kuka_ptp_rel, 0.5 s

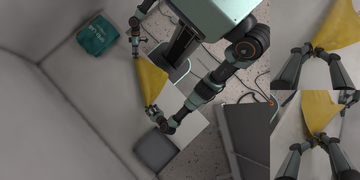R joints -34 5 86 80 -39 -97, 271 -143 50, 51 61 -60, 51 34 79, 0, tips 0 0 143, 12 4 148, -12 4 146. L joints 17 10 44 53 -78 -30, 438 163 54, -7 -67 -74, -99 10 0, 0, tips 0 0 143, 12 -2 147, -12 -1 145. Torso joints 942. Base. Camera 524 115 1322, -7 -7 -99, -74 67 0

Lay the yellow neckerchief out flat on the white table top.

R: GRIP(0.4)
L: PTP_REL {A1 0.34, A2 -0.07, A3 -0.52, A4 -0.06, A5 0.12, A6 -0.14}
L: GRIP(0.6)
